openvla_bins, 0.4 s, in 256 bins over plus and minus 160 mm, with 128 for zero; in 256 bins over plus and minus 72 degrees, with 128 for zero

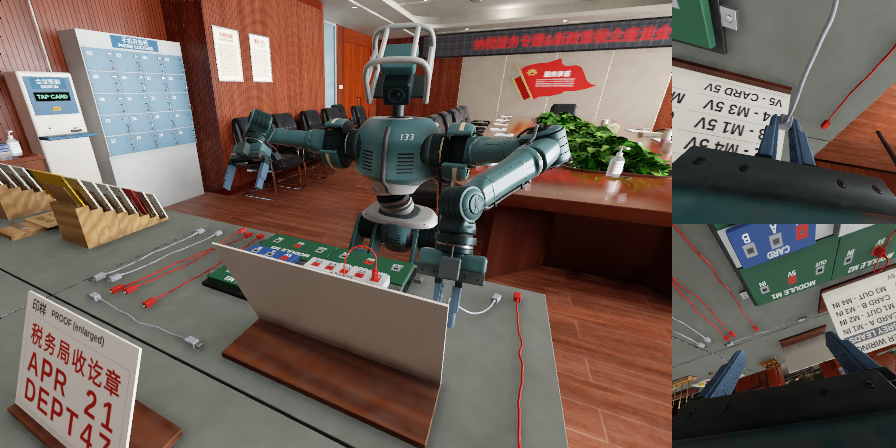R -264 -110 909, -18 95 -26, 88 4 -47, 110. L 193 170 576, -14 99 2, 90 14 -40, 15. Base. Camera 512, -1 -92 -38

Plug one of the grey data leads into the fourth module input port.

128 128 128 128 128 128 255 104 72 164 146 132 119 0 128 128 128
